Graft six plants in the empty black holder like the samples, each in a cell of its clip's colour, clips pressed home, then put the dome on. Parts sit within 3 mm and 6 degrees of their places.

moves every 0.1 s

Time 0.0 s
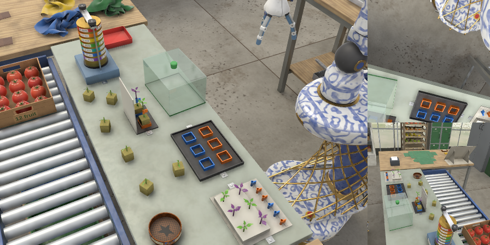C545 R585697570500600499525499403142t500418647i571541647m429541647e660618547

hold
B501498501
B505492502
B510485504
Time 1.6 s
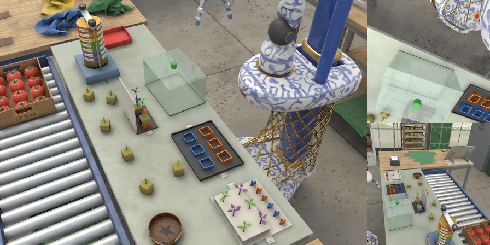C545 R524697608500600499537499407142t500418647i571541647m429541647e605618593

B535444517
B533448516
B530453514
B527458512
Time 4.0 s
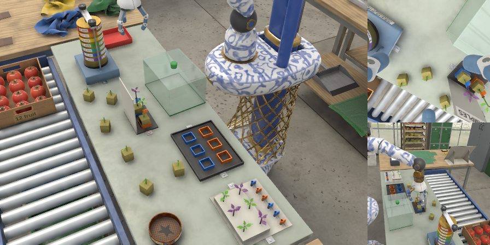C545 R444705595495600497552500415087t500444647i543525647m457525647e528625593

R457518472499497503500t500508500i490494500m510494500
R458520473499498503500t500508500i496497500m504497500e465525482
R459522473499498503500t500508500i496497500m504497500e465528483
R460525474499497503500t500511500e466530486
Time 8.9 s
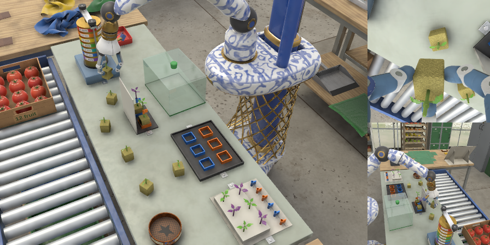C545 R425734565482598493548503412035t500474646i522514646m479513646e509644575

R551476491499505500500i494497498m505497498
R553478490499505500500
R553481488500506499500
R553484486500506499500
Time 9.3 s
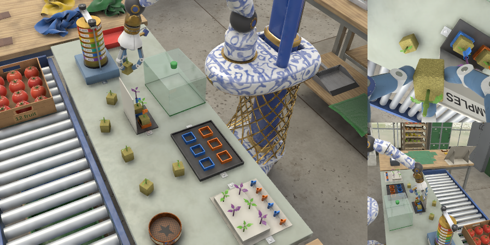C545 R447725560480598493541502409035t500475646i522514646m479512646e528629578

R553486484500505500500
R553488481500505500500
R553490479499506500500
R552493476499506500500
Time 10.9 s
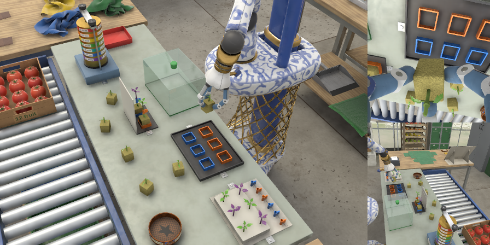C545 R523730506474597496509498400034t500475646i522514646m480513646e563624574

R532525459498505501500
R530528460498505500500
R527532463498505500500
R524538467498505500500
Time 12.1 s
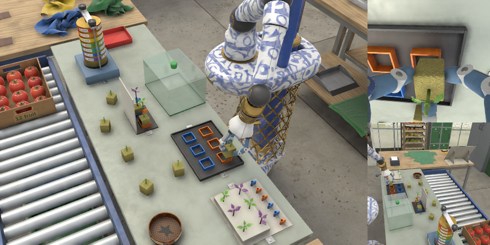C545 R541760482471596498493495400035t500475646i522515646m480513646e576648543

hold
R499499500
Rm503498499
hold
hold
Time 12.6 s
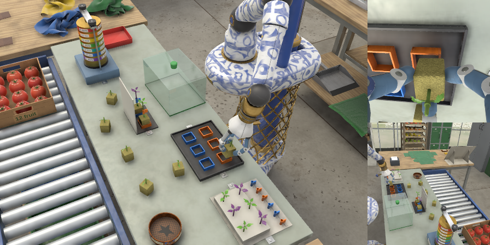C545 R540760482471596498493495400035t500474646i522515646m480513646e576648543

R493501503499501498500i496498499
R488503506499503497500
R490505505
R497506502500501499500
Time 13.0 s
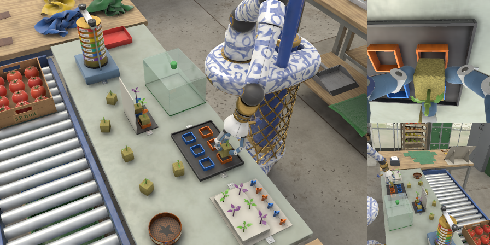C545 R537761484474596497490495401035t500474646i522515646m479513646e573647543

R500506500
R500506500
R502504501
R503502502500500499500
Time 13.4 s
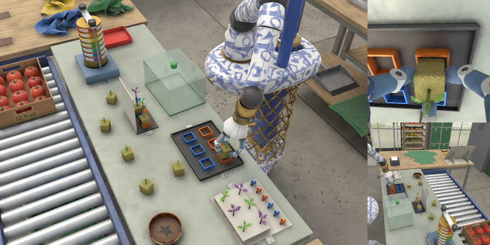C545 R537763484474597498490495401035t500474646i522515646m479513646e573648542

R501502500501500496500
R498504499503500493500
R496506499504500492500
R496506499504500492500
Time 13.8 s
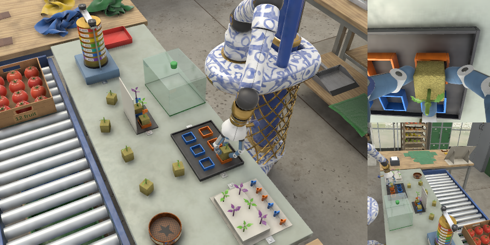C545 R537765483482598501490499401035t500474646i522515646m479513646e567649540

R497506499503500494500i497497498m503499499
R498505499502500496500
hold
hold
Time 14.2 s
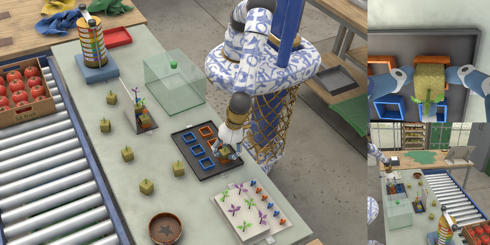C545 R537767483488599504490503401035t500474646i522515646m479513646e563652538

hold
Rt500501500i499498500m501499500
R500498500t500499500i499500500m500499500
Ri501501500m499501500
Rt500498500i501501500m499501500
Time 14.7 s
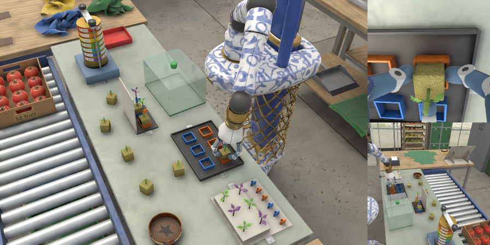C545 R537767483488599504490503401037t500473646i523516646m479513646e563651539

Rt500498500i502501500m498502500
Rt500497500i503501500m497502500
Rt500495500i505502500m494503500
Ri504501500m494502500
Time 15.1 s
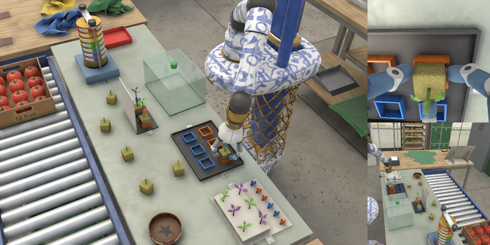C545 R537767483488599504490503401044t500470646i526517646m476515646e563651539

Rt500497500i503500500
R500499501
R500485500t500494500i506502500m494503500
R500465500
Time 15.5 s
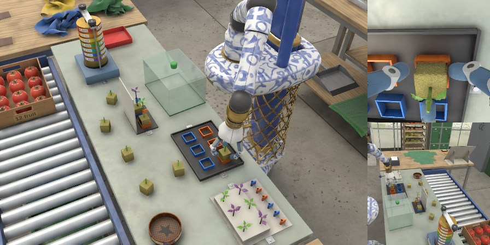C545 R537765483488599504490503401052t500465647i529518646m470517646e563650540

R500450500
R500445500
R500442499
R500442500
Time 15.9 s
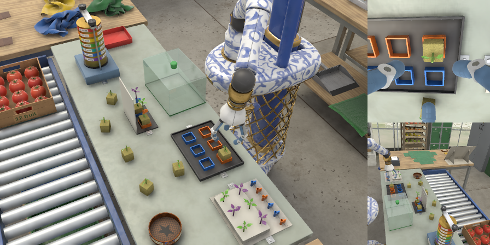C545 R537742483488599503490502401062t500461647i534519646m466519646e563640549

R497443501e501484519
R494445504501501500500e500486518
R483453511501503500500e495487518
R469466520500505499500e489487519
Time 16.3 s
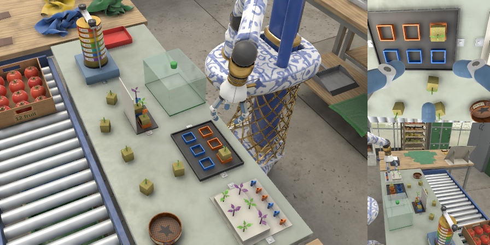C545 R533719486488599504488502401062t500461647i534520646m466519646e562633557

R459482527500507499500
R455493530500507499500
R454498531499507499500
R454500532499507499500
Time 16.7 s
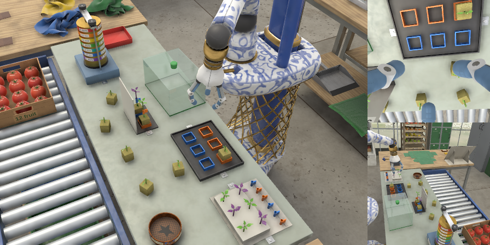C545 R515715498491600503479501402062t500461647i534520646m466519646e556629565

R454500533500507499500
R454500532500507499500
R454500531500508499500
R454500531499508499500
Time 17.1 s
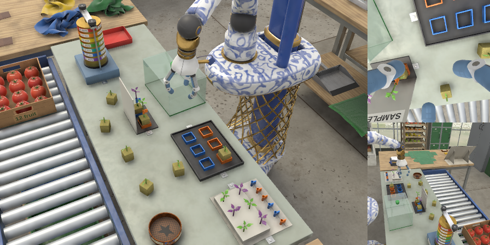C545 R496715512493600503468501405062t500461647i534520646m466519646e549627569

R454499532499507500500
R454499532500507500500e485503501
R454500532500507499500e483505498
R455501531500507499500e480506498
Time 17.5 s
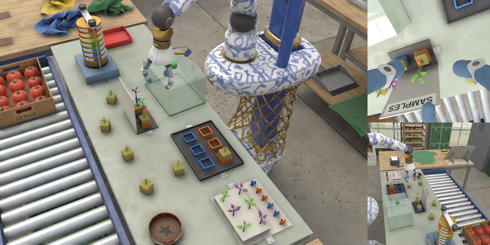C545 R477715525495600503459501409062t500461647i534520646m466519646e542628570

R454500532499507499500e478507499
R454500532499507499500
R454500532499507500500
R455500531500507500500
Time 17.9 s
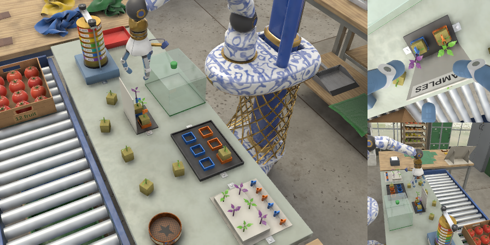C545 R458715539497600502449500414062t500461647i534520646m466519646e531632570

R455500532500507499500
R454501531499507499500
R454501532499507500500
R455501532499507500500
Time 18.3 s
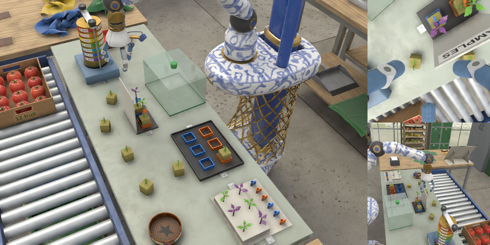C545 R438715552499600501441500419062t500461647i534520646m466519646e517639571

R458510530499507500500
R463523526499506499500
R474538518499504500500
R487550509e485519495
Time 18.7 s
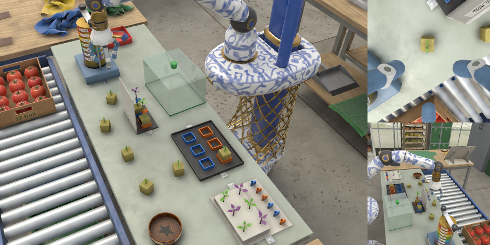C545 R423724563501600500434500425062t500461647i534520646m466519646e502650574

R497556502500501501500
R500557500
R501553500
R501544500
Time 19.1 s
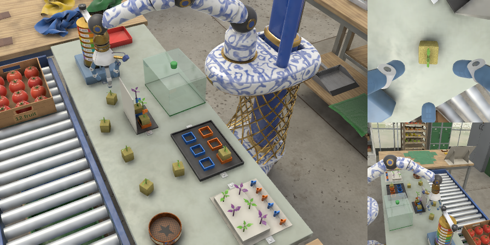C545 R422747564501600500433500426062t500461647i534520646m466519646e498658571

R501528499
R501512500
hold
hold
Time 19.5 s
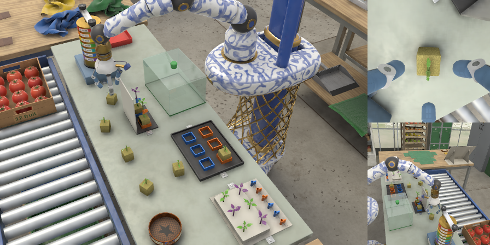C545 R422755564500600500433500425062t500461647i534520646m466519646e497661570

R501509500500502500500
R501519500500504500500
R501524500
R501524501t500503500i498499500m502499500
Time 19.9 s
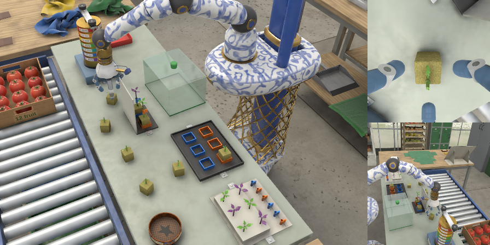C545 R423761564500600500431500428062t500461647i534520646m466519646e495664570

R500521501t500505500i496498500m504498500
R500516500500501500500t500505500
R500508500t500505500i496498500m504498500
Ri496498500m504498500
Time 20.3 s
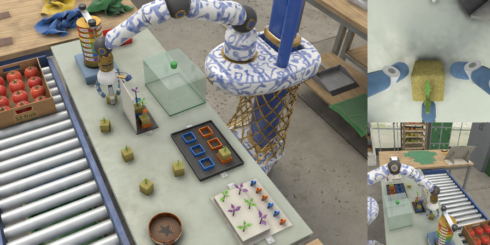C545 R423768564500600500430500428052t500467646i530518646m470517646e494667569

Ri498499500m502499500
Rt500505499i494497499m506497499
Rt500504500i497498500m503498500
Rt500504500i497498500m503498500
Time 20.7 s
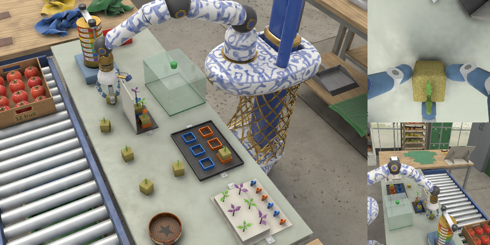C545 R423768564500600500430500428042t500471646i525515646m475515646e494667569

Rt500499501i501500501m503498501
hold
Rm504498500
Rt500503499i497498499m502499499
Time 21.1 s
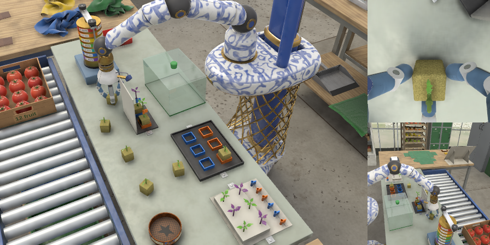C545 R423768564500600500430500428041t500471647i526515647m478513647e494667569

Rt500507498i492496498m506497498
Ri493496498
Rt500504499i495497499m503498499
Rm503498498
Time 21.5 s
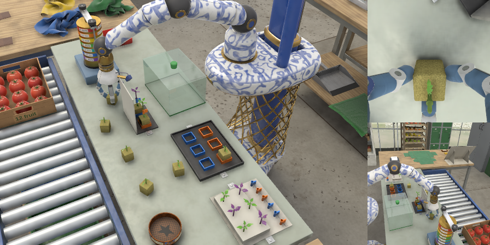C545 R423768564500600500430500428037t500473646i524515646m479512646e494667569

hold
Ri496497498
R500496500
R500479500
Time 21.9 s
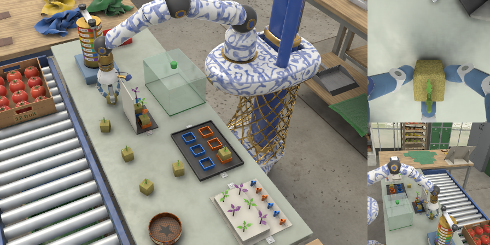C545 R423767564500600500430500428036t500473646i523514646m479512645e494667569

R500460500
R500448500e513478502
R500443500e513478502
R500442499t500504499i496498499m505498499
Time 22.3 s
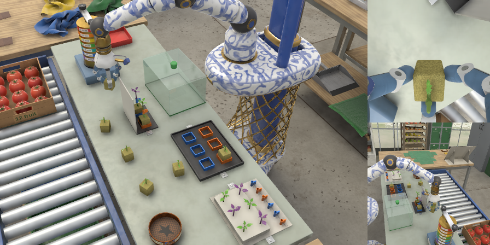C545 R423745564500600500430500428036t500474646i523514646m479512645e499658570

R501442500t500505499i495497499
R508446499500498500500i495497498m506497498
R517452497500496500500i494497498
R531465495500494501500
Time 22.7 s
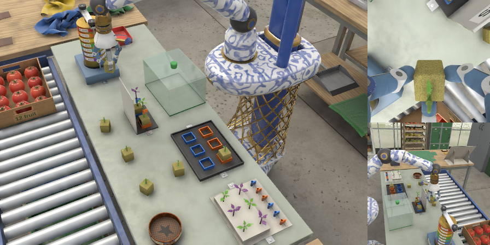C545 R428723563499600500433499426035t500474646i523514646m479512646e506647573

R542479494500492502500t500504498
R550490493500491502500
R551496491500491501500
R551499489500491501500
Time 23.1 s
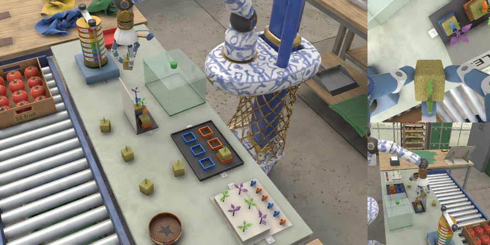C545 R448720559496600499443496418034t500475646i523514646m479512646e524632576

R551500488500491501500
R551500487500491501500
R550500484500491501500
R549499481500491501500
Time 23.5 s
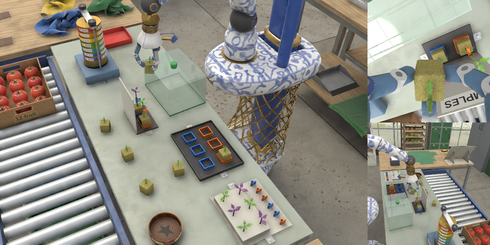C545 R470720553493600498455495411034t500475646i523514646m480512646e539624583

R548499479500491501500
R547499477500491501500t500502500i496498499m504498499
R546500475500491501500t500503499i495498498m505497498
R544500473500491502500m504498498
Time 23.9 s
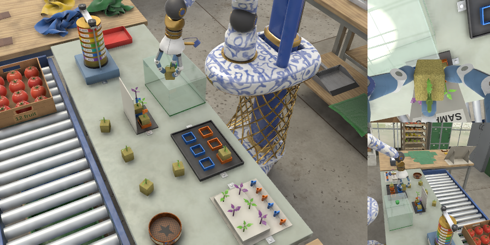C545 R489720543490599497468494406034t500475646i523514646m480512645e549620590

R544499470500491502500t500502499i497499499m503498499
R542499469499491501500
R541500468499491501500
R540501467500491501500t500503499i497498499
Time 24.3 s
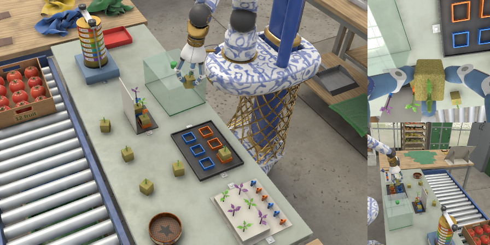C545 R507720530487599495481493402034t500474646i522514646m480512646e554619592

R539503466500491501500t500502499i498498499m503499499
R536514468499491501500t500503499i497498499
R530527473499492501500m504498499e506506476
R519541483499494501500i496497498
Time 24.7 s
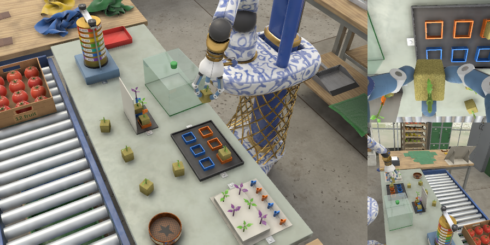C545 R521728517486599494493493401034t500474646i523514646m480512646e556621584

R509552492t500504499i495497498m505497498
R502557499
R499556501
R499551502
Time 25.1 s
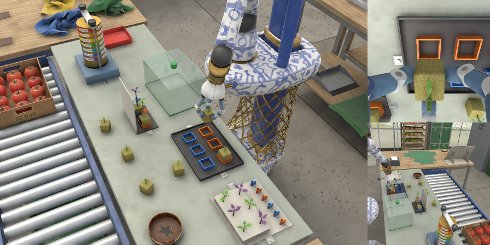C545 R522751516486599493494493400034t500475646i522514646m480512646e555627569

R499541502
R499523501
R499508501
Rt500503499i497498499m503498499
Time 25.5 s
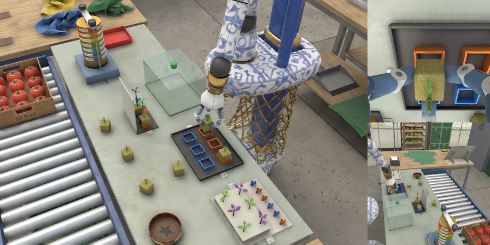C545 R522760516486599493494492400034t500475646i522514646m480512645e553632560

Rt500502499i498498499m502499499
R500500500
R499503500
R499506500501501499500
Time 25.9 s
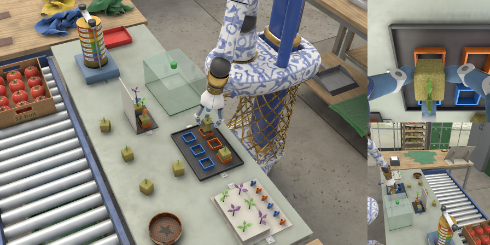C545 R522761516486599493494492400034t500474646i523514646m480512645e553632560

R499508500
R500507500
R502504501
R503502502
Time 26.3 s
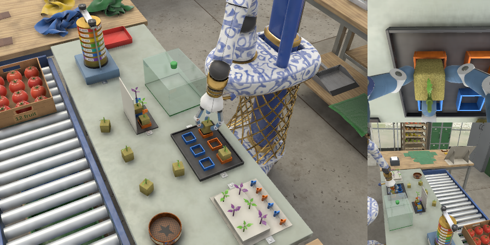C545 R522763516487599494493493400034t500474646i523514646m480512645e552633558

R501502501502500497500
R499505500504500493500
R496507499504500492500t500503499i497497499m504498499
R496508499504500492500i496497499m505497499
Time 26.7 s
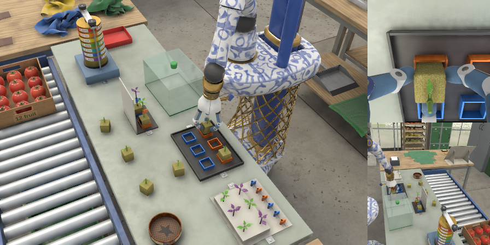C545 R521765516495600499493498400034t500475646i523514646m480512645e547635557

R497507499503500494500t500503499m505497498
R498505499502500496500i497497499m504498499
Rt500502500m503498499
Ri498498499m503499499
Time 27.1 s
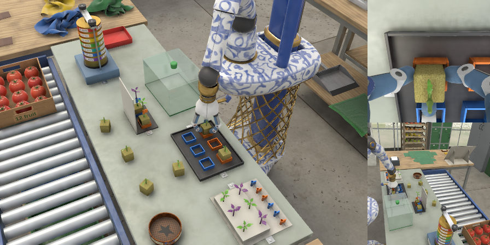C545 R521767516500600501493501400034t500474646i523514646m480512646e542638555

R500500500
hold
hold
hold
R500498500t500501500i499499500m501499500
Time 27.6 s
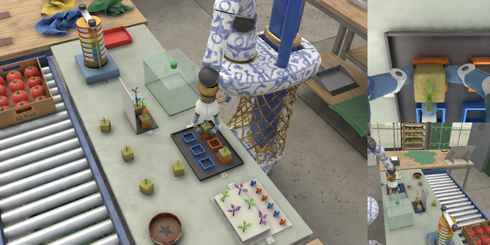C545 R521767516500600501493501400035t500474646i523514646m480512646e542638555

R500497500t500501500i499500500m500499500
Rt500499500i501500500m499501500
Rt500498500i501501500m499501500
Rt500497500i502501500m498501500
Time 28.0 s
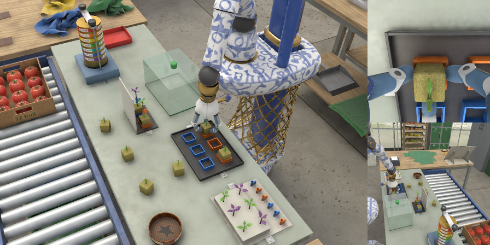C545 R521767516500600501493501400038t500472647i524515646m479513646e542637555

Rt500497500i503501500m497502500
Rt500495500i505502500m494503500
Rt500495500m494503500
Ri502501500
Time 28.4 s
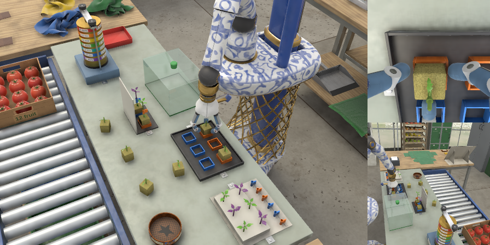C545 R521767516500600501493501400049t500467647i529517646m473516646e542637555

R500499500t500499500
R500485500t500495500i505502501m494503501
R500465500t500495500
R500451501i504502500
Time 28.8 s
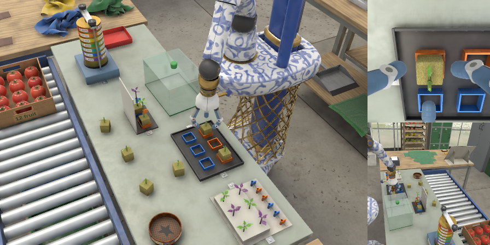C545 R521757516500600501493501400059t500462647i532519647m468519647e544634560

R500445500m498501500
R500443499
R500442500
R498442500
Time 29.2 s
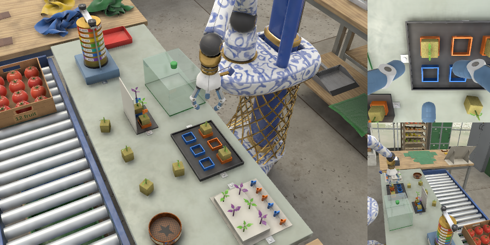C545 R521733516500600501493501400061t500461647i533520647m467519647e549625574

R495443500
R484452501501495500500
R471465501501489501500
R460480502501485502500
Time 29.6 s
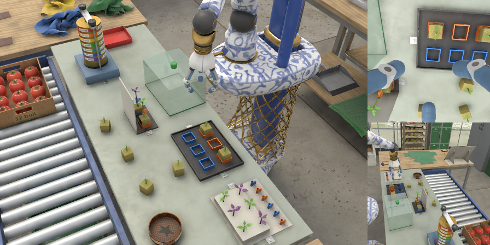C545 R512715516499600501503501400061t500461647i533520647m467519647e550622581

R454491503500484502500e489504491
R452498503500485502500
R452500503500485502500
R452501503500485502500
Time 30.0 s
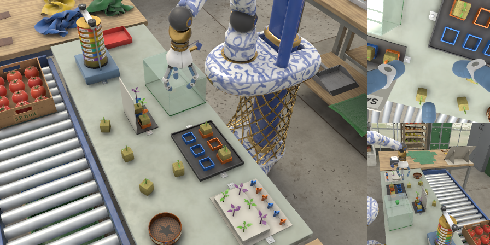C545 R492714518497600500526501403061t500461647i533520647m466519647e544624577

R452500503500485502500
R452500503500484503500
R453501503500484503500
R453501503500485503500
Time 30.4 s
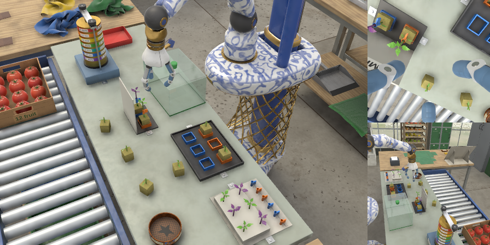C545 R472714519494600499547502412061t500461647i533520647m466519647e534629573

R452500503500485502500
R452500504500485502500
R452500504500485503500
R453500503500485503500
